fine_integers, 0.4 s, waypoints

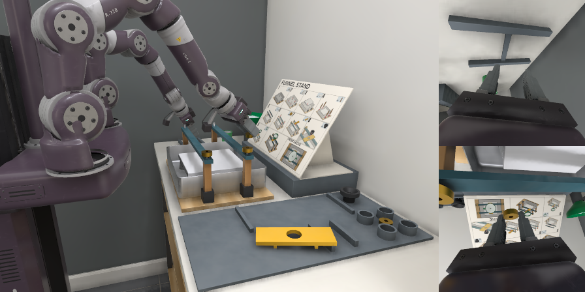R 523 6 189, 69 22 -69, -32 95 -1, 29. L 425 490 78, 45 36 -82, -16 93 33, 50. Base. Camera 192 -804 406, 26 92 -30, 96 -27 -1
52251,612,18868,-3776,23069,1508,2908,42518,49015,7846,-966,26007,4958,5014,0,0,0

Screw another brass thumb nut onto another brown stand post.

44462,13397,19790,-8261,23719,3079,0,42535,49038,7812,-960,26004,4969,5014,0,-6,0
